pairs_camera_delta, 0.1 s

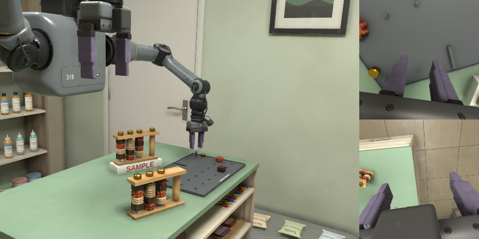R -141 -94 669, -4 98 20, -43 17 -89, 94. L 81 128 1690, -4 98 20, -88 6 -48, 36. Base. Camera 563, 4 -98 -20

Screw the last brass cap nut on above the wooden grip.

R: position x=+0 y=+0 z=+0 | L: position x=+13 y=-1 z=+33 rotation rx=+0.3 ry=-8.8 rz=-1.8 | base forward=+0 left=+0 turn_left=+0.0
